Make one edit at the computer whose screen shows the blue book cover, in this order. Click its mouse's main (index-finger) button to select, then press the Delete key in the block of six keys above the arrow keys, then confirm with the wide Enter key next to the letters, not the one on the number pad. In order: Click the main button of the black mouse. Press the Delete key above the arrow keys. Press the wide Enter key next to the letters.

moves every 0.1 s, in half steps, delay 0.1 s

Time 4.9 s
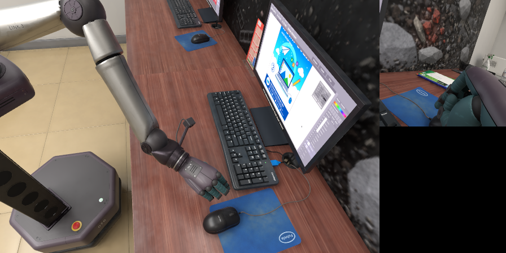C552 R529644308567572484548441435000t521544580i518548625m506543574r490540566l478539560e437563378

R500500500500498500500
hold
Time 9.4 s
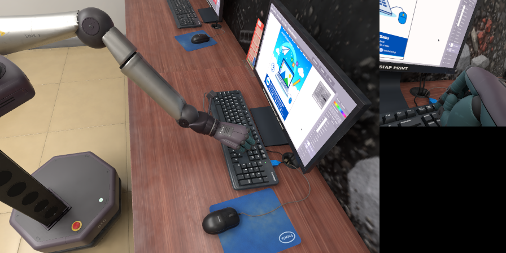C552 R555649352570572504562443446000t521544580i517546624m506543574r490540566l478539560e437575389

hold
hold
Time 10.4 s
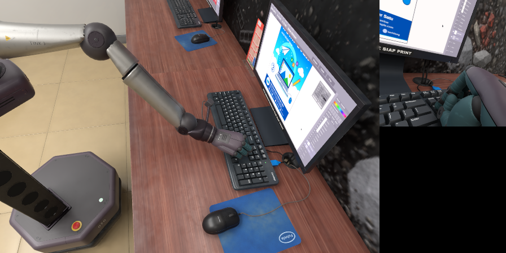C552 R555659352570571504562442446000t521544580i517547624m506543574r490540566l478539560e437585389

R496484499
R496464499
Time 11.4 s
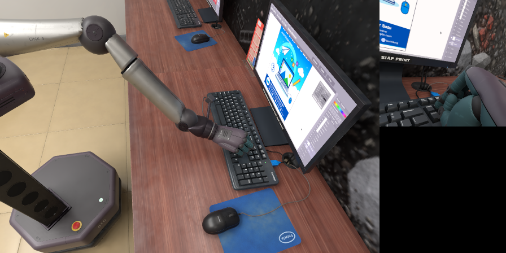C552 R554654352570572504562443446000t521544580i518547624m506543574r490540566l478539560e436581391

R465494545
R462496555
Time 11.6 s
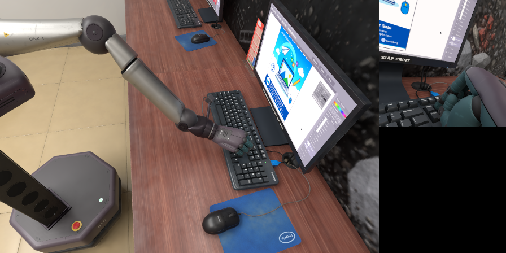C552 R553654354570572504562443446000t521544580i518547624m506543574r490540566l478539560e436579394

R469506542
R482518521e495504513
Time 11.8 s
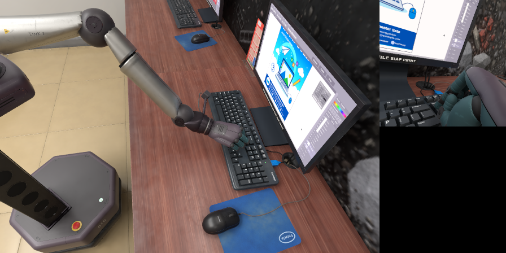C552 R550654359570572504562443446000t521544580i518547624m506543574r490540566l478539560e435577398

R490526509
R496530501
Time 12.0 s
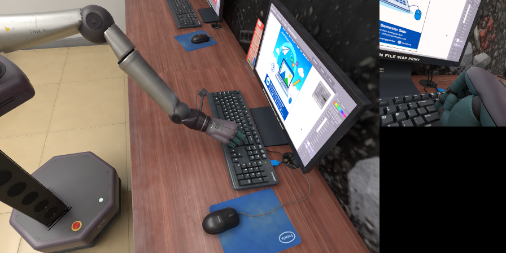C552 R549656361570572504562443446000t521544580i518547624m506543574r490540566l478539560e434578399

R497526501
R496516499
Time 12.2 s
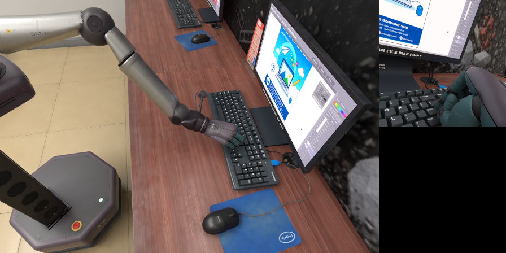C552 R549659361570572504562443446000t521544580i518547624m506543574r490540566l478539560e435581398

R498502499
R498480499i499501500
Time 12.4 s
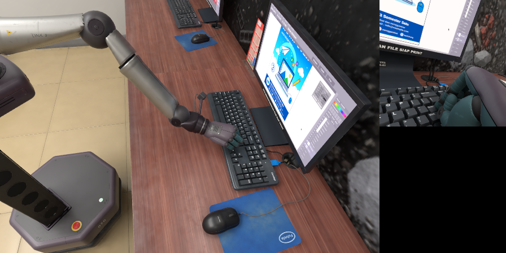C552 R548659361570571504562442446000t521544580i518547624m506543574r490540566l478539560e435581398

R498452499
R492424499
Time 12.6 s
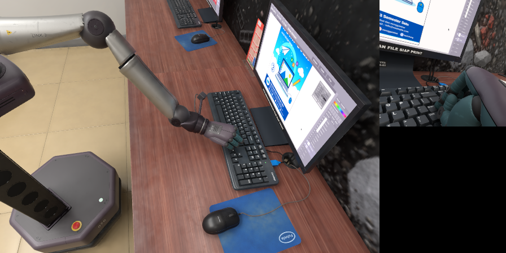C552 R548658361570572504562443446000t521544580i517547624m506543574r490540566l478539560e434579399

R485408499e491416514
R467398497i500502501e484396516
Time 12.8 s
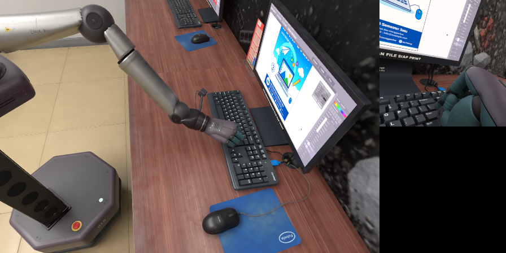C552 R548651361570572504562443446000t521544580i518546624m506543574r490540566l478539560e434572400

R450394498e475384517
R427398496e466380518
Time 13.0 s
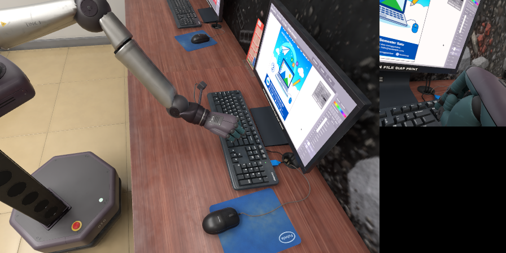C552 R546643361570572504562443446000t521544580i518546624m506543574r490540566l478539560e432562402

R415410494
R417430495
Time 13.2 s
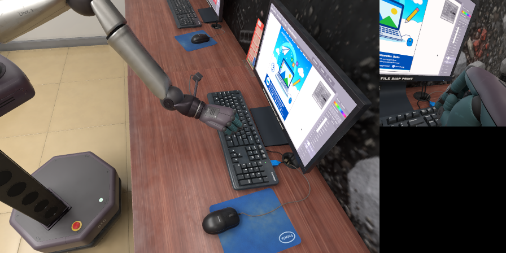C552 R539634360570572504562443446000t521544580i518548624m506543574r490540566l478539560e429552403

R430450495
R456472498
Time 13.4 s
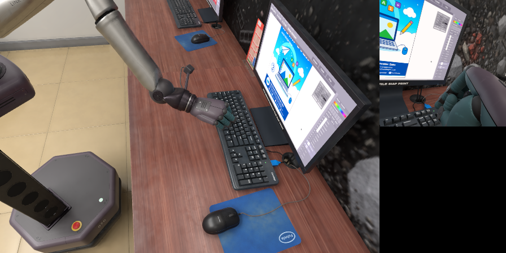C552 R532628360570572504562443446000t521544580i518548625m506543574r490540566l478539560e426545404

hold
R492496499
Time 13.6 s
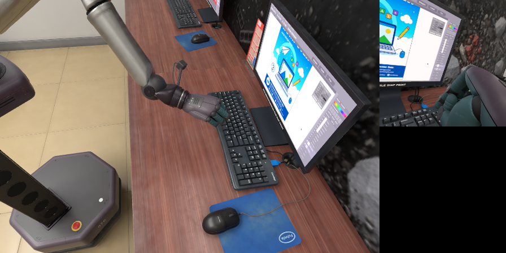C552 R529626360570572504562443446000t521544580i518548625m506543574r490540566l478539560e424543405

hold
hold
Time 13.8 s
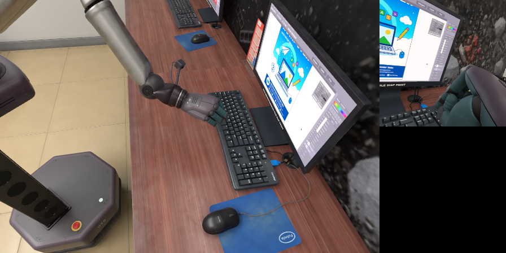C552 R528626360570572504562443446000t521544580i518548625m506543574r490540566l478539560e424543405

hold
Rt500500502i499503501m500500501
Rt499498518i498517504m499501512r500499505l500500501
Rt496481538i500535504m499509531r499501524l501497514
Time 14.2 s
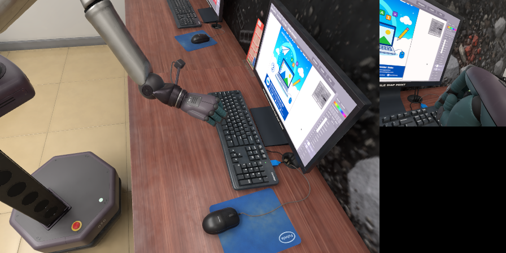C552 R528626360570572504562443446000t521544581i517549625m506543575r490540566l478539560e424543405

Rt495458541i502544501m498538547r498527550l499510539
Rt495448526i503537498m499559538r497554551l495543547
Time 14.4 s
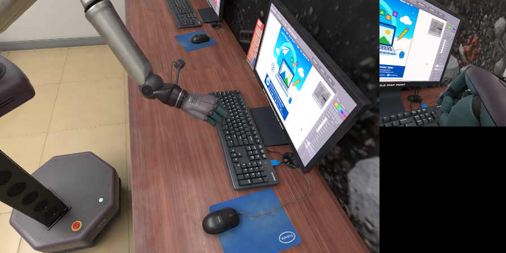C552 R528626360570572504562443446006t519537608i516570629m505546596r490538581l479536568e424543405

Ri502528496m499553520r498564530l493565529
Rt499481498i503517496r500538508l496555505
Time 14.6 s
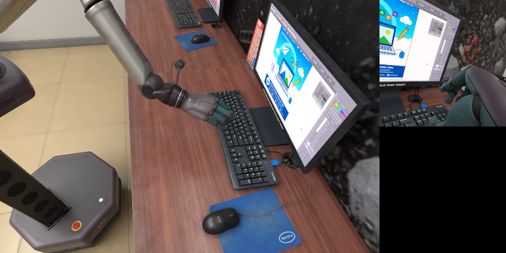C552 R528626360570572504562443446087t515495625i519597627m504596626r487586624l474575610e424543405

R498498499t500493498m500511499r500519498l500524495
Ri502504499r500508498l500509496
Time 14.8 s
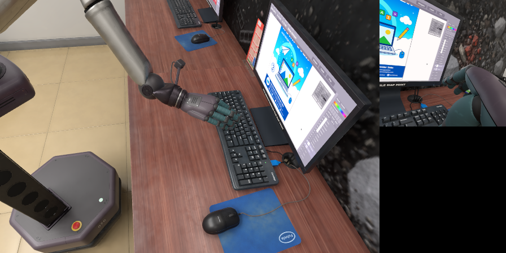C552 R528626360570572504562443446096t515491624i520604625m504604626r488600623l472598605e424543405

Rl500505498
Rl499504498
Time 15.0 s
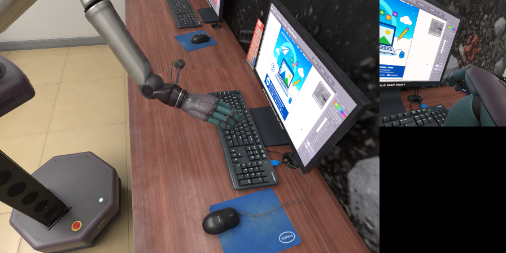C552 R528626360570572504562443446096t515489623i521606624m504606625r488605622l473602604e424543405

Rr500501500l500502499
hold
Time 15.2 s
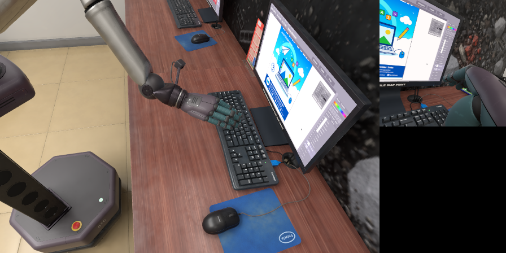C552 R528626360570572504562443446096t515488623i521606624m504606625r487607621l472603603e424543405

hold
hold
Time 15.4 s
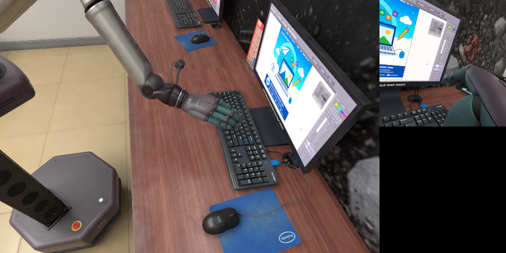C552 R528626360570572504562443446096t515488623i521606624m504606625r487607621l472604602e424543405

hold
hold
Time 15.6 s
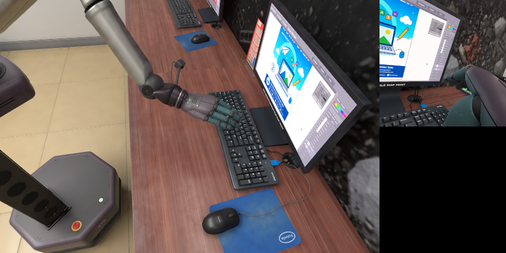C552 R528626360570572504562443446096t515488623i521606624m504606625r487607622l472605602e424543405

hold
hold
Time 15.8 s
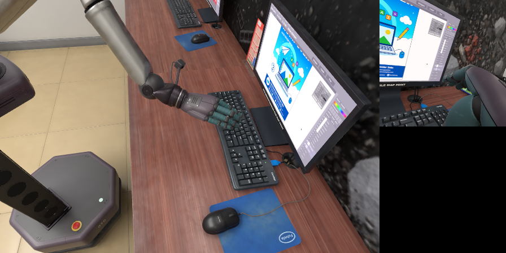C552 R528626360570572504562443446096t515488623i521606624m504606625r487607622l472605602e424543405

done
